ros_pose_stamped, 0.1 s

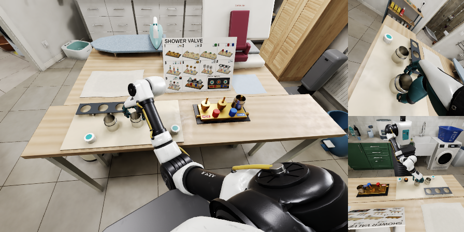R 557 -107 69, 0 0 -100, 70 72 0, 62, tips 15 8 124, 24 85 125, 6 85 125, -10 41 65, -21 39 60. Base. Camera 81 -40 630, 54 -32 -78, -48 -88 2
pose: {position: {x: 0.5573, y: -0.1071, z: 0.0694}, orientation: {x: 0.377, y: 0.926, z: 0.000, w: 0.001}}
gripper: {position: 0.0621}
thumb: {thumb_x: 0.0149, thumb_y: 0.0082, thumb_z: 0.1245}
index: {index_x: 0.0236, index_y: 0.0852, index_z: 0.1255}
middle: {middle_x: 0.0063, middle_y: 0.0853, middle_z: 0.1254}
ring: {ring_x: -0.0097, ring_y: 0.0406, ring_z: 0.0655}
little: {little_x: -0.0214, little_y: 0.0388, little_z: 0.0597}
base: {forward: 0.0000, left: 0.0000, turn_left: 0.000}

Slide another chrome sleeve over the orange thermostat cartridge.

pose: {position: {x: 0.5576, y: -0.1072, z: 0.0697}, orientation: {x: 0.377, y: 0.926, z: 0.000, w: 0.001}}
gripper: {position: 0.0396}
thumb: {thumb_x: 0.0149, thumb_y: 0.0193, thumb_z: 0.1245}
index: {index_x: 0.0236, index_y: 0.0732, index_z: 0.1255}
middle: {middle_x: 0.0063, middle_y: 0.0733, middle_z: 0.1254}
ring: {ring_x: -0.0097, ring_y: 0.0406, ring_z: 0.0651}
little: {little_x: -0.0212, little_y: 0.0388, little_z: 0.0598}
base: {forward: 0.0000, left: -0.0001, turn_left: 0.000}
